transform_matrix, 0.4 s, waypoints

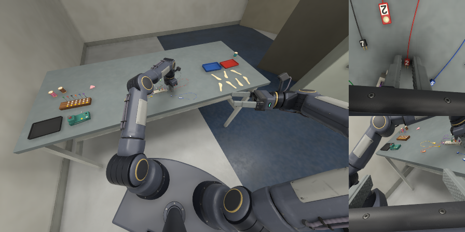R 451 -125 1141, -3 97 -23, 90 -7 -42, 110. L 692 259 866, 6 -4 -100, -57 -82 0, 16. Camera 41 22 1519, 53 17 -83, 31 -95 0
right matrix: 0.429 0.903 -0.034 0.451 0.224 -0.070 0.972 -0.125 0.875 -0.424 -0.232 1.141; gripper: 0.110
left matrix: 0.822 -0.567 0.057 0.692 -0.565 -0.824 -0.039 0.259 0.069 0.000 -0.998 0.866; gripper: 0.016

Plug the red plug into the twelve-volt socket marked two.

right matrix: 0.428 0.903 -0.034 0.451 0.224 -0.070 0.972 -0.125 0.876 -0.424 -0.232 1.141
left matrix: 0.822 -0.566 0.057 0.692 -0.565 -0.824 -0.039 0.259 0.069 0.000 -0.998 0.865; gripper: 0.007
